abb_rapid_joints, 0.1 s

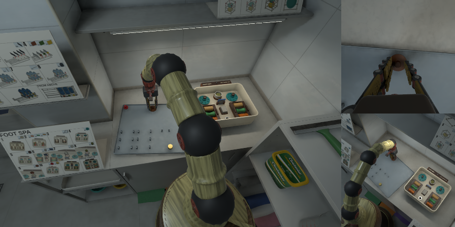R joints 11 39 29 68 0 44 13, 707 -127 860, 0 0 -100, -41 -91 0, 33. Torso joints 255. Base. Camera 43 150 1738, 50 -32 -81, -54 -84 0
MoveAbsJ [10.7,38.6,29.1,67.8,0.3,44.2,13.2], vmax, fine, tool0;
g_MoveTo 33.2;
Set_torso [255.0];
Set_base [0.0,0.0,0.0];

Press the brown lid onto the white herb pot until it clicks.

MoveAbsJ [10.7,38.9,29.2,67.7,0.3,43.8,13.2], vmax, fine, tool0;
